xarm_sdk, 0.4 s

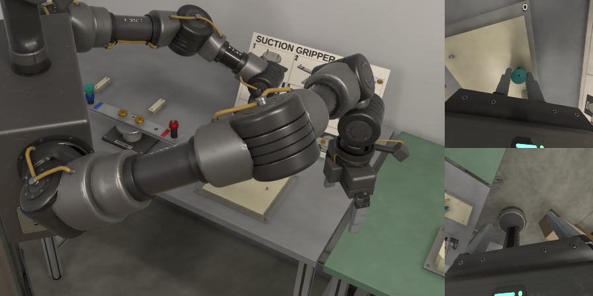R 574 -268 418, 0 0 -100, 0 -100 0, 110. L 602 258 41, -1 0 -100, 95 32 -1, 30. Base. Camera 104 -1017 1311, 22 71 -67, 96 -26 3
right.set_servo_cartesian([573.6, -267.8, 418.0, -180.0, 0.1, 0.0])
right.set_gripper_position(850)
left.set_servo_cartesian([601.8, 257.8, 41.2, -179.6, 0.1, 108.7])
left.set_gripper_position(233)
base.move(0.0, 0.0, 0.0)

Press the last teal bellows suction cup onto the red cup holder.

right.set_servo_cartesian([573.5, -267.6, 418.0, -180.0, 0.0, 0.0])
left.set_servo_cartesian([601.8, 258.4, 46.6, -179.7, 0.1, 108.7])
left.set_gripper_position(183)
base.move(0.1, 0.0, 0.0)
